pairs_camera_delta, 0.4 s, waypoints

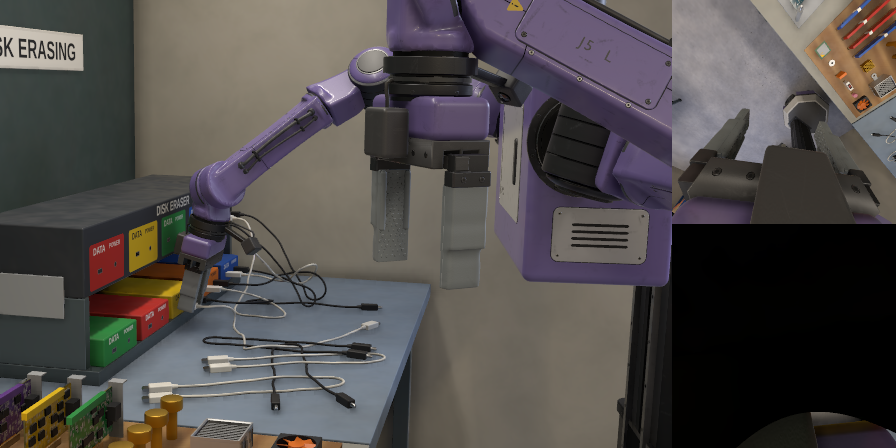R -253 135 1560, -25 95 20, 19 -15 97, 28. L 67 26 688, -2 99 16, -42 -15 89, 94. Base. Camera 1292, 2 -99 -16

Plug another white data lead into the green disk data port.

R: position x=+25 y=-27 z=-53 rotation rx=+0.1 ry=-5.3 rz=-0.2 | L: position x=+2 y=-1 z=-1 rotation rx=+0.0 ry=+0.0 rz=+0.1 | base forward=+0 left=+0 turn_left=+0.0
